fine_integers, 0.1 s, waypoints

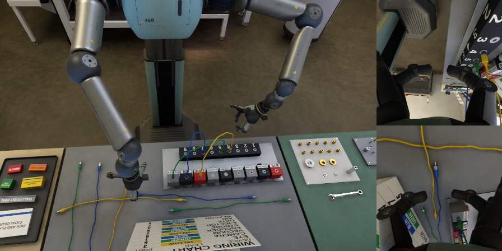R 635 -146 104, -5 1 -100, -99 9 5, 40, tips 0 -30 129, 23 102 129, 0 28 130, -23 98 133. L 357 339 108, -7 -53 -85, 100 -9 -3, 24, tips 0 22 129, 23 -102 130, 0 -20 130, -23 -103 129. Base. Camera 979 -16 1049, -55 10 -83, 10 99 5
63518,-14645,10396,20932,-22998,-606,4016,0,-2982,12872,2303,10231,12937,0,2803,13048,-2303,9792,13325,35739,33860,10791,20024,18454,-6025,2437,0,2212,12910,2303,-10156,13018,0,-1996,13036,-2303,-10273,12894,0,0,0

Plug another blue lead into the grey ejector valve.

63444,-14636,8957,20978,-23039,-715,3970,0,-2917,12871,2303,10222,12946,0,2764,13038,-2303,10251,12860,35731,33852,10809,20139,18338,-6093,2416,0,2335,12827,2303,-10163,13008,0,-1977,13074,-2303,-10274,12917,-39,34,-1
